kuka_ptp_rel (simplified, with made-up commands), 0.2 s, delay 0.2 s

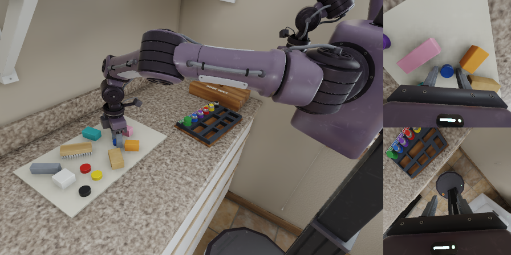R joints 151 31 -110 143 -54 41 -131, 268 -78 291, 0 0 -100, -39 -92 0, 48. L joints 90 42 -123 56 -61 18 9, 574 413 22, 0 0 -100, -99 16 0, 44. Torso joints 867. Base. Camera -37 670 577, 56 -59 -59, -65 -75 13

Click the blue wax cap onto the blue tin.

L: PTP_REL {A1 0.04, A2 0.05, A3 0.07, A4 0.16, A5 -0.02, A6 -0.07, A7 0.09}
L: GRIP(4.4)
